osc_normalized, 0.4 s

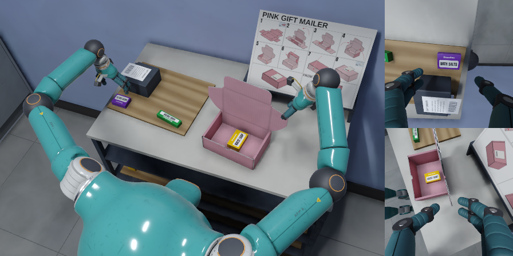R 601 -140 1078, 7 40 -91, 98 -19 -1, 34, tips 0 -26 145, 12 25 147, -12 25 147. L 484 557 969, 17 1 -99, -12 99 -1, 98, tips 0 58 145, 12 -56 147, -12 -57 147. Base. Camera -239 -370 2129, 47 37 -80, 52 -85 -8

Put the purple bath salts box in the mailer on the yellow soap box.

[0.000, 0.000, 0.000, 0.000, 0.000, 0.000, 0.46, 0.000, 0.000, 0.000, 0.000, 0.000, 0.000, 0.000, 0.000, 0.000, -0.002, 0.022, -0.059, 0.000, 0.000, 0.000, -0.56, 0.000, 0.000, 0.000, 0.000, 0.000, 0.000, 0.000, 0.000, 0.000, 0.000, 0.000, 0.000]
